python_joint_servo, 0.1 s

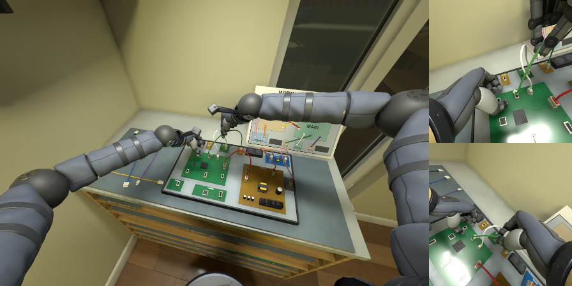R joints 97 37 -106 100 61 -53 75, 607 -98 185, -2 17 -99, 100 7 0, 0, tips 15 42 125, 17 51 125, 7 45 63, -10 43 56, -22 42 51. L joints 67 27 -82 83 53 -44 58, 623 -2 89, -7 -38 -92, -97 23 -2, 14, tips 15 -27 124, 16 -67 125, 6 -44 74, -10 -40 66, -21 -39 59. Torso joints 793. Base. Camera 131 -9 626, 70 -8 -71, -11 -99 0
right.servo_j([1.693, 0.647, -1.853, 1.737, 1.067, -0.926, 1.306])
right.gripper.move(0.000)
right.move_thumb(0.015, 0.042, 0.125)
right.move_index(0.017, 0.051, 0.125)
right.move_middle(0.007, 0.045, 0.063)
right.move_ring(-0.010, 0.043, 0.056)
right.move_little(-0.022, 0.042, 0.051)
left.servo_j([1.161, 0.463, -1.429, 1.452, 0.929, -0.761, 1.010])
left.gripper.move(0.014)
left.move_thumb(0.015, -0.027, 0.124)
left.move_index(0.016, -0.067, 0.125)
left.move_middle(0.006, -0.044, 0.074)
left.move_ring(-0.010, -0.040, 0.066)
left.move_little(-0.021, -0.039, 0.059)
torso.move(0.793)
base.move(0.000, 0.000, 0.000)

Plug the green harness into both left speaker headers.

right.servo_j([1.693, 0.647, -1.853, 1.737, 1.067, -0.927, 1.307])
right.move_thumb(0.016, 0.056, 0.120)
right.move_index(0.019, 0.039, 0.121)
right.move_middle(0.007, 0.044, 0.063)
left.servo_j([1.085, 0.488, -1.388, 1.537, 0.693, -0.755, 1.221])
left.gripper.move(0.010)
left.move_thumb(0.015, -0.028, 0.124)
left.move_index(0.016, -0.066, 0.125)
left.move_middle(0.006, -0.044, 0.075)
left.move_ring(-0.011, -0.040, 0.066)
left.move_little(-0.021, -0.038, 0.059)
